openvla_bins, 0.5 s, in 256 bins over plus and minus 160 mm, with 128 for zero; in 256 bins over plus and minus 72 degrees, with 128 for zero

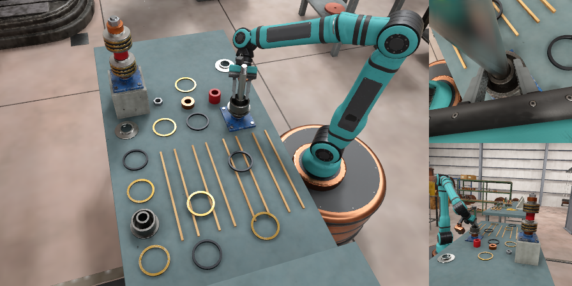R 106 -191 1406, -9 99 11, -100 -9 2, 42. Camera 1111, 4 -62 -79

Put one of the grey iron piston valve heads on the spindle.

128 128 129 127 128 128 62
